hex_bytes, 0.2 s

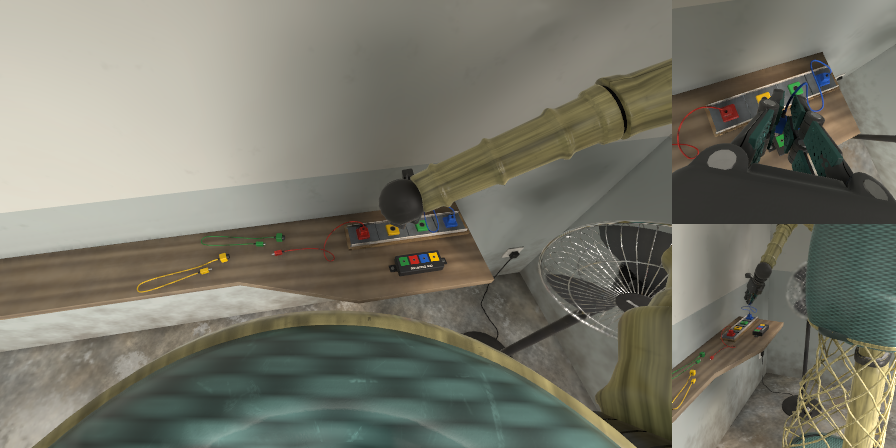R 190 630 492, 28 80 53, 89 -1 -46, 12. Head 1 55. Camera 846, 0 81 58, 100 0 0

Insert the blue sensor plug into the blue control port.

7B093487594DA286D8FFF800800
